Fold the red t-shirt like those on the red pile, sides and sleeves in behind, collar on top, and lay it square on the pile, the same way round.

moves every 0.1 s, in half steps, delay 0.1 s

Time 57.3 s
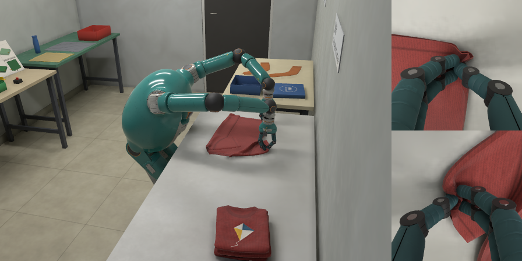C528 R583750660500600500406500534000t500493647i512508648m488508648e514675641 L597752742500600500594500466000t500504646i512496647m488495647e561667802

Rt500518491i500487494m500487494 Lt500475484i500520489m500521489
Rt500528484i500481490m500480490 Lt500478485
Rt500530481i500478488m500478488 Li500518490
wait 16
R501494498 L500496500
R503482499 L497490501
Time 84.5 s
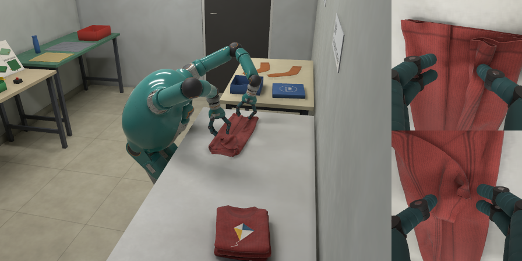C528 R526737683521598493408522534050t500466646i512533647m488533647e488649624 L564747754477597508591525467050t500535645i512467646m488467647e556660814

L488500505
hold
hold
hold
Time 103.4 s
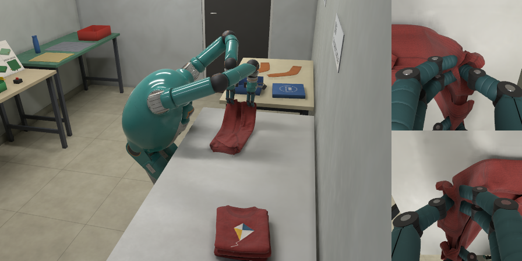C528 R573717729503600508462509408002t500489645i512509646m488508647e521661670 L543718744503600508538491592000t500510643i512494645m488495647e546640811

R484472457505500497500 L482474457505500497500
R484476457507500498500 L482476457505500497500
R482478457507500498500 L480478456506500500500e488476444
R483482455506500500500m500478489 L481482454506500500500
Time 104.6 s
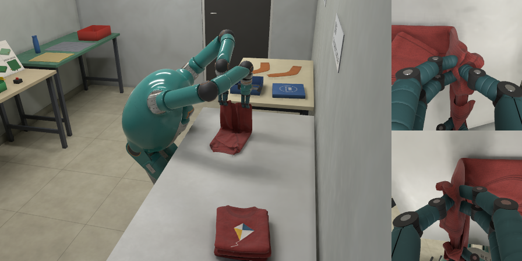C528 R562707701508597522463523410002t500489645i512509646m488508647e505658636 L531708714508597521537477590000t500510643i512494645m488495647e539631773

L496502492502500501500
R501500503
L501502503500500500500
L500500500
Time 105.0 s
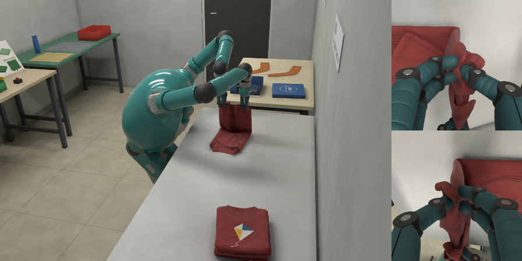C528 R560708698508597523463525410002t500489645i512509646m488508647e503659632 L530709711508597523537475590000t500510643i512494645m488495647e537631768

hold
hold
hold
hold
hold
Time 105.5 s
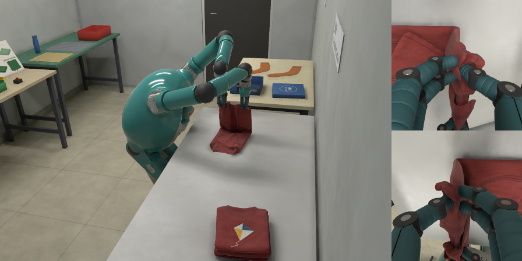C528 R560708698508597523463525410002t500489645i512509646m488508647e503659632 L530709711509597523537475590000t500510643i512494645m488495647e537631768

R493506481503500499500 L491506482503500499500
R487512462505500497500 L482512463505500497500e480504450
R483516453507500498500 L479516454507500498500e475506440
R482516457507500498500 L481518454507500498500e476510442
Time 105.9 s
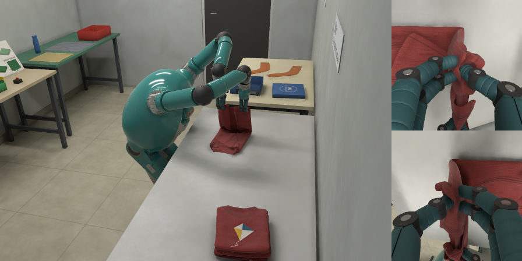C528 R558710693509596525464527411002t500489645i512508646m488508647e500660629 L528710706510596526537473589000t500510643i512494645m488495647e535632763

R485520462505500497500 L483522459e477514447
R486524464505500497500 L485524462504500499500
R486526464504500499500 L484526464505500497500
R488526465504500499500 L484528466
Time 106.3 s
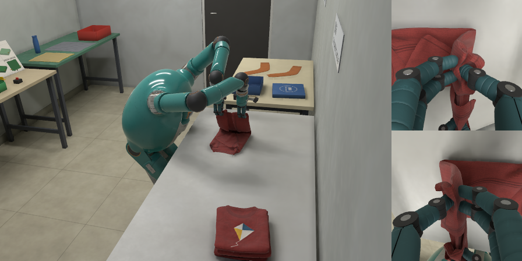C528 R555714684511595530464531412002t500489645i512508646m488508647e493664620 L524715697511595530536468588000t500510643i512494645m488495647e530635751

R489530467504500499500 L485532468503500499500
R488532471505500497500 L487532469504500499500
R489534474 L488534471504500499500
R491536474504500499500 L489536474503500499500
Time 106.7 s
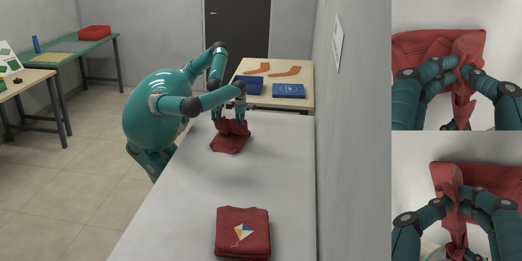C528 R552721678512594533465535413002t500489645i512508646m488508647e487668614 L521722690512594533536465587000t500510643i512494645m488495647e527640741

R493536477 L490536478503500499500e483522467
R491534481503502499500 L490536480503500499500
R493534483503500499500 L491536481
R495538484503500499500 L493538483503500499500
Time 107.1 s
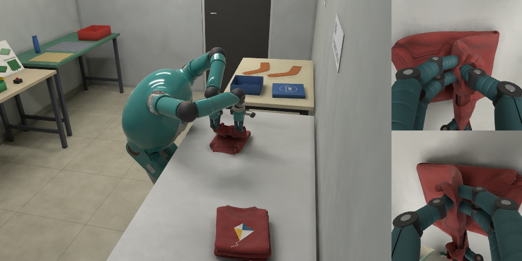C528 R550729673512593535465537414002t500489645i512508646m488508647e482672611 L519730685512593535536463586000t500510643i512494645m488495647e523646734

R496536486503500499500 L494536486
R495536488e490510493 L493536487
R497534489e495506496 L495534490
R499532491503500499500 L496534492500500500500
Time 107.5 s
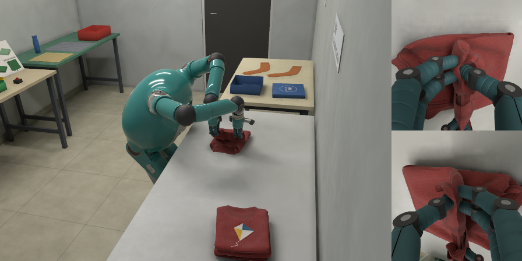C528 R549737670513592536465538414002t500489645i512508646m488508647e480675609 L518737682513592536535462585000t500510643i512494645m488495647e522652729

R498532493 L496534492e490518484
R497532495 L495530494
R499518497 L499518497501500498500
R500506500
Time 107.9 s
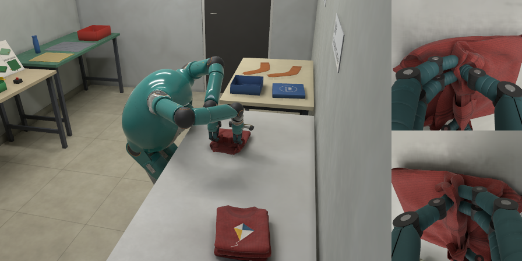C528 R548744668513592537465539415002t500489645i512508646m488508647e479677608 L517744681513592536535462585000t500510643i512494645m488495647e520656726

L500500500
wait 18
Rt500521488i500486492m500484491 Lt500484492i500510495m500515492
Rt500502496i500503498m500502497 Lt500501499i500493500m500496498
Rt500481500i500522501m500521500 Lt500521502i500477502m500480500
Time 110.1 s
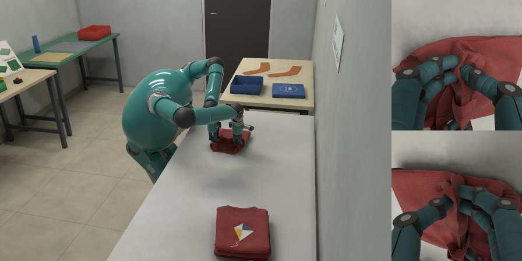C528 R548744668513592537465539415002t500489645i512508646m488508647e479678608 L517744681514592536535461585000t500510643i512494645m488495647e520656725

Rt500474501i500526501m500526501 Lt500526502i500472502m500475500
Rt500474501i500524501m500526501 Lt500524502i500476501m500474501
Rt500487500i500512500m500513500 Lt500511500i500488500m500484500
Rt500496500i500504500
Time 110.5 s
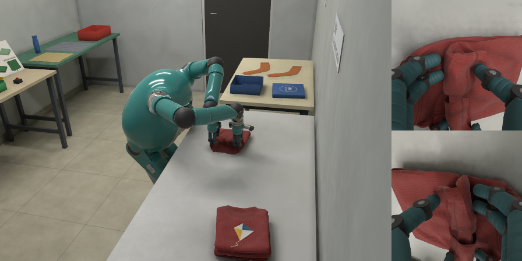C528 R548744668513592537465539415048t500467646i512532647m488531647e479678608 L517744681514592536535461585046t500533646i512469647m488472647e520656725

hold
Rt500501500
hold
R502500501496500501500 L502500501497500503500
R501498503488500505500 L501498503490500505500e507476517
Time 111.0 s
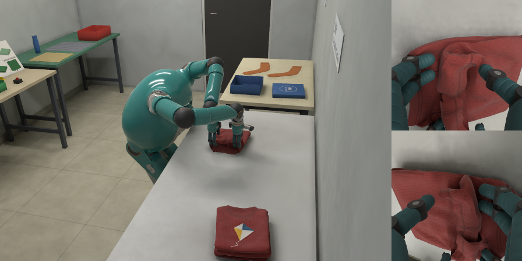C528 R548744668513592537465539415056t500463645i512536647m488536647e479678608 L517744681514592536535461585055t500537645i512465647m488464646e520656725

R503496505484500505500 L503494505484500505500
R502494507484500505500 L502494507484500505500e508462528
R500496506484500505500 L502496507484500505500
R503496505484500505500 L503494505483500507500e514470529
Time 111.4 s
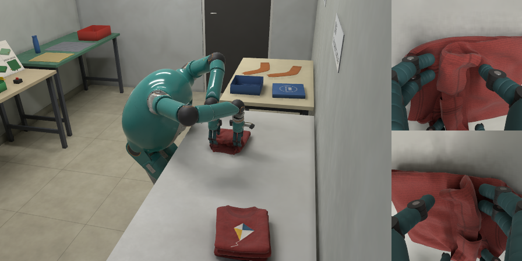C528 R548743669510596527464529411056t500463645i512536647m488536647e483676610 L518744682510596527536471589056t500537645i512465647m488464646e522651730

R503496505483500507500 L503494505483500507500
R503496505483500507500 L503496505484500505500e511474526
R503496505482500505500 L503496505484500505500
R501496504482500505500 L503494505483500507500e512476529
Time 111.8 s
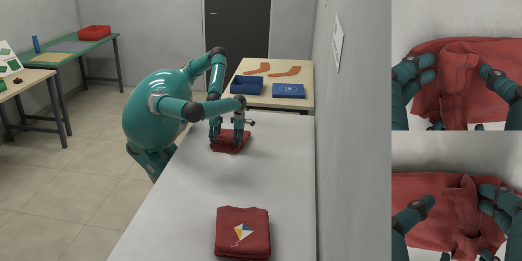C528 R549742670505599515463516409056t500463645i512536647m488536647e489673615 L518743682506599515537484591056t500537645i512465647m488464646e525645736

R500496506484500505500 L503496505483500507500
R502496507484500505500 L503496505484500505500
R503496505488500505500 L501496504488500505500
R501498503
